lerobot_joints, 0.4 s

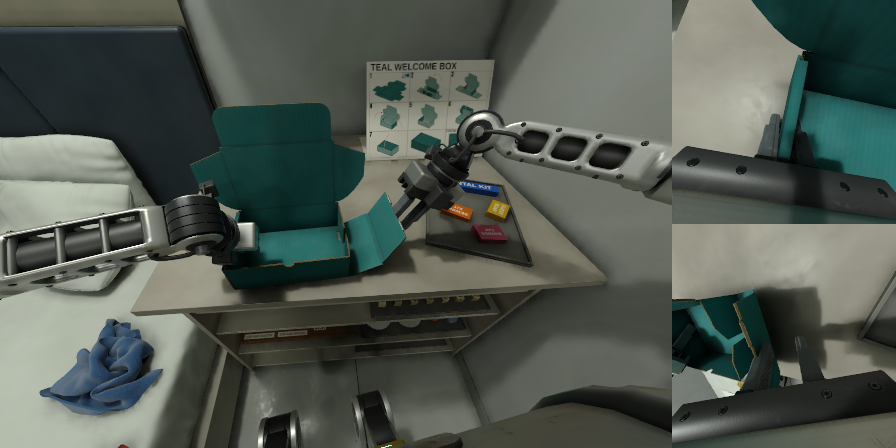R joints 84 66 -89 107 -73 68 -140, 423 -216 74, 3 46 -89, -6 -88 -46, 30. L joints 73 40 -89 118 -136 83 -105, 461 130 23, 50 3 -86, -6 -100 -7, 13. Torso joints 338. Base. Head -11 46. Camera 116 -16 413, 69 -14 -71, -20 -98 0
{"right_j1.pos": 83.8, "right_j2.pos": 65.8, "right_j3.pos": -88.8, "right_j4.pos": 106.7, "right_j5.pos": -72.8, "right_j6.pos": 67.8, "right_j7.pos": -139.6, "right_grip.pos": 27, "left_j1.pos": 72.8, "left_j2.pos": 40.5, "left_j3.pos": -88.9, "left_j4.pos": 117.9, "left_j5.pos": -136.1, "left_j6.pos": 83.2, "left_j7.pos": -104.5, "left_grip.pos": 12, "t1.pos": 338.1, "forward.pos": 0.0, "left.pos": 0.0, "turn_left.pos": 0.0, "pan.pos": -11.4, "tilt.pos": 45.8}

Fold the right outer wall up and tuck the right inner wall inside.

{"right_j1.pos": 91.4, "right_j2.pos": 53.4, "right_j3.pos": -88.3, "right_j4.pos": 107.9, "right_j5.pos": -80.2, "right_j6.pos": 79.5, "right_j7.pos": -121.8, "right_grip.pos": 54, "left_j1.pos": 71.3, "left_j2.pos": 39.2, "left_j3.pos": -91.1, "left_j4.pos": 116.0, "left_j5.pos": -139.0, "left_j6.pos": 83.1, "left_j7.pos": -103.7, "left_grip.pos": 8, "t1.pos": 337.2, "forward.pos": 0.0, "left.pos": 0.0, "turn_left.pos": 0.0, "pan.pos": -11.3, "tilt.pos": 45.8}
